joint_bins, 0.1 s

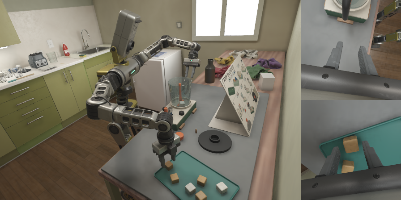R joints 103 69 -112 75 -83 81 -139, 458 -491 998, 0 0 -100, 59 81 0, 47. L joints 123 47 -123 88 -38 76 101, 459 189 1127, -14 -49 -86, -96 28 0, 33. Torso joints 474. Base. Camera 620 -995 1589, -34 82 -47, 94 32 -12

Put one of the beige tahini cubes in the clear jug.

125 127 128 127 128 125 129 102 128 128 128 128 128 128 128 76 128 128 128 128
